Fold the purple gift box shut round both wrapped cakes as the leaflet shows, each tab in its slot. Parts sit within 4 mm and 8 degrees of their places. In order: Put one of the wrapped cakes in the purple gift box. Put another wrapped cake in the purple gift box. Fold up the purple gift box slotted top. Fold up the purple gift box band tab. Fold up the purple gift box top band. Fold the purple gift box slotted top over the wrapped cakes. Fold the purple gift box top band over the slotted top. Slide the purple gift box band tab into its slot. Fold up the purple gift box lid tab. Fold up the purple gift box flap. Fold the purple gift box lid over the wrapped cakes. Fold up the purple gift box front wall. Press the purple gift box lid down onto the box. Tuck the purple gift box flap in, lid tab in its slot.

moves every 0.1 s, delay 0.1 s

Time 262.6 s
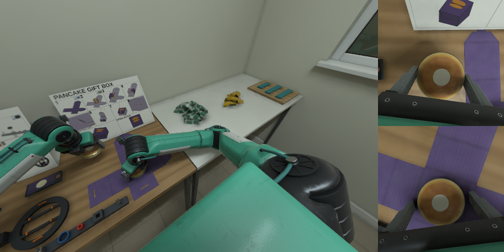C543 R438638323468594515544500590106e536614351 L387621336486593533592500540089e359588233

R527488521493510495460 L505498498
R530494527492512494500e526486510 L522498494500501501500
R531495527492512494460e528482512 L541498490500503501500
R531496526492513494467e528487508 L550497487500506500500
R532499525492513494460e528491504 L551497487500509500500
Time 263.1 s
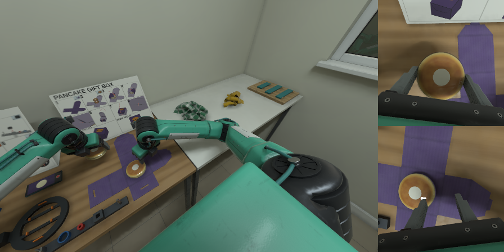C543 R452630334478597509559506581044e547607356 L397621333486593534593500538089e360589235

R532501525493512494468e531484506 L550499487500510500500
R532503525493512494500e531482506 L549502487500510500500
R532503524492513494500e529487502 L549505487500510500500
R530503522493512495500 L547507487500511500500
R519501513496507497500 L541508488500511500500
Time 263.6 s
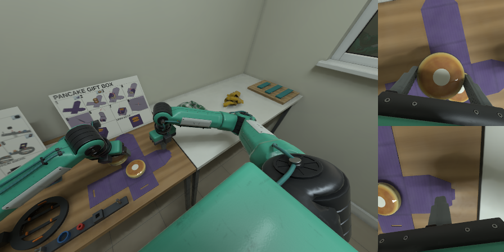C543 R469631348490599498578509562000e564600358 L424622327492593536598500520089e365592243

L533507491500510499500
L518505494500506499500
hold
hold
hold
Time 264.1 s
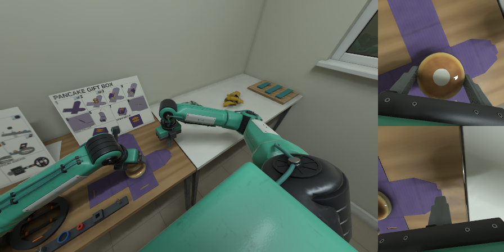C543 R474632351492600495582509557000e568599358 L438625323498593537600500507089e369595247

hold
hold
hold
L499499499
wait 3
L500510498
L500520497
L499519497
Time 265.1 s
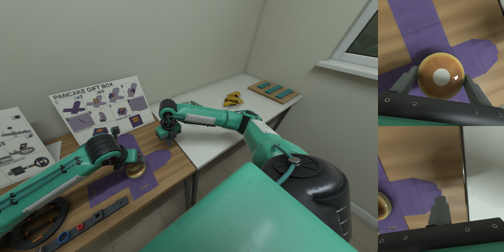C543 R474632351492600495581509557000e568599358 L438627323498593536600500507089e368596246

L500512498501500500517
L501506499
L500501499500500500500
hold
L500499499
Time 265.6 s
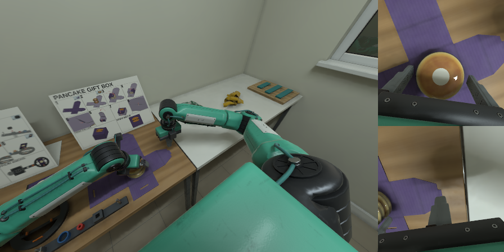C543 R474632351492600495581509557000e568599358 L438634323498593537600500507106e369599244

hold
hold
L501483493
L499469486500499499492
L486476484498495495500e490495486
R500499499500500499500 L473491484495490491460
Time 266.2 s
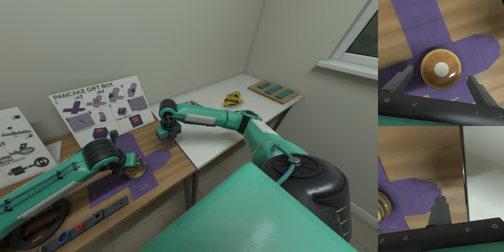C543 R474632351492600495581509557000e568599358 L437626319499593536600498508098e367596244

R500501499504500494500e491494505 L467499484494488488500
R501501500507500490500e484485510 L466501484494488488460
R502501500508500488500e481481511 L467504484494488488467
R503501501509500488500e479480510 L469508484493488488460
R503501501509500488500e478481509 L470512484494488489467
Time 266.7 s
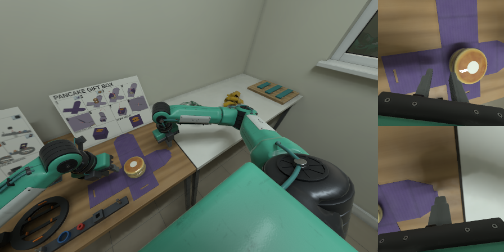C543 R475633352508600505581491557000e563593361 L419626311513596527592479532022e360597226

R503502500508500488500e476482508 L471514484494488489500
R502502500508500488500e475482507 L472516485494488488500
R502501501508500489500e477482506 L474516486494489489500
R502500501505500493500 L485509491497493494500
L496502497
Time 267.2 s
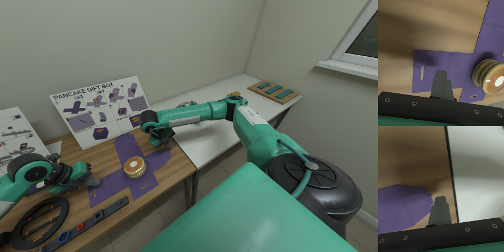C543 R476634353528594520577465554000e551583365 L404635303528594520577466554000e357600207

L502499499500500500500
hold
R500500499 L500501500
R500508499e499496501 L501510500
R501516499e498492502 L502519499499500500500
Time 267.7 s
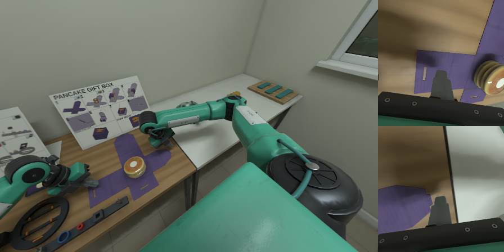C543 R476635353529593520576464554000e550582366 L404636303528594521577465554000e356600206

R502516500e499492502 L502519499
R501513500e498496501 L501515500
R501509499e498495501 L501508500
R501506499e498495501 L501506499
R500503500 L501506499499500500500
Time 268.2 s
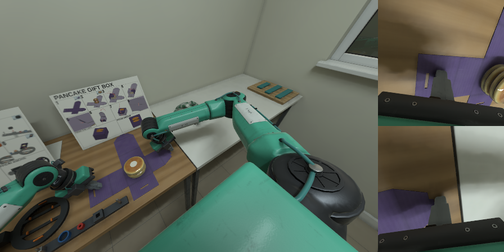C543 R476643353529593521576464554000e549579367 L404642303528594520577465554000e357603205

hold
hold
R497501498e495499500 L501507499
R494500497e492494501
R494498496e493490502 L501508499
R497496497e496490502
